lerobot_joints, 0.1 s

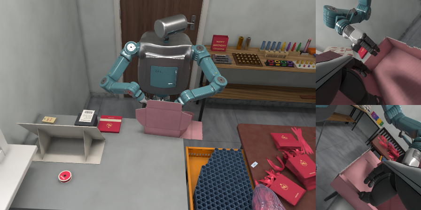R joints 56 33 -43 109 76 -82 -33, 465 -89 869, 5 2 -100, 5 100 2, 24, tips 16 29 124, 21 67 125, 4 68 125. L joints 84 27 -75 86 94 -60 -45, 543 25 886, 14 -5 -99, 7 100 -4, 66, tips 15 -7 124, 21 -88 125, 4 -87 125. Torso joints 234. Base. Camera 1774 -56 2041, -77 1 -64, -2 100 5
{"right_j1.pos": 55.5, "right_j2.pos": 32.7, "right_j3.pos": -43.1, "right_j4.pos": 108.7, "right_j5.pos": 75.9, "right_j6.pos": -81.8, "right_j7.pos": -32.7, "right_grip.pos": 25, "right_thumb_x.pos": 15.7, "right_thumb_y.pos": 29.2, "right_thumb_z.pos": 123.9, "right_index_x.pos": 21.1, "right_index_y.pos": 67.4, "right_index_z.pos": 125.5, "right_middle_x.pos": 4.0, "right_middle_y.pos": 68.2, "right_middle_z.pos": 125.0, "left_j1.pos": 84.0, "left_j2.pos": 27.1, "left_j3.pos": -75.1, "left_j4.pos": 86.0, "left_j5.pos": 94.3, "left_j6.pos": -60.4, "left_j7.pos": -44.9, "left_grip.pos": 69, "left_thumb_x.pos": 15.0, "left_thumb_y.pos": -6.6, "left_thumb_z.pos": 124.3, "left_index_x.pos": 21.3, "left_index_y.pos": -87.8, "left_index_z.pos": 125.5, "left_middle_x.pos": 4.3, "left_middle_y.pos": -87.3, "left_middle_z.pos": 125.2, "t1.pos": 234.1, "forward.pos": 0.0, "left.pos": 0.0, "turn_left.pos": 0.0}

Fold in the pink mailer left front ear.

{"right_j1.pos": 58.2, "right_j2.pos": 26.2, "right_j3.pos": -46.9, "right_j4.pos": 103.2, "right_j5.pos": 75.8, "right_j6.pos": -83.6, "right_j7.pos": -33.2, "right_grip.pos": 30, "right_thumb_x.pos": 14.7, "right_thumb_y.pos": 24.8, "right_thumb_z.pos": 123.9, "right_index_x.pos": 21.1, "right_index_y.pos": 69.3, "right_index_z.pos": 125.5, "right_middle_x.pos": 4.0, "right_middle_y.pos": 68.9, "right_middle_z.pos": 125.2, "left_j1.pos": 83.6, "left_j2.pos": 33.9, "left_j3.pos": -74.2, "left_j4.pos": 87.0, "left_j5.pos": 97.4, "left_j6.pos": -60.6, "left_j7.pos": -52.3, "left_grip.pos": 68, "left_thumb_x.pos": 15.1, "left_thumb_y.pos": -7.0, "left_thumb_z.pos": 124.3, "left_index_x.pos": 21.3, "left_index_y.pos": -87.1, "left_index_z.pos": 125.6, "left_middle_x.pos": 4.3, "left_middle_y.pos": -86.8, "left_middle_z.pos": 125.2, "t1.pos": 234.6, "forward.pos": 0.0, "left.pos": 0.0, "turn_left.pos": 0.0}
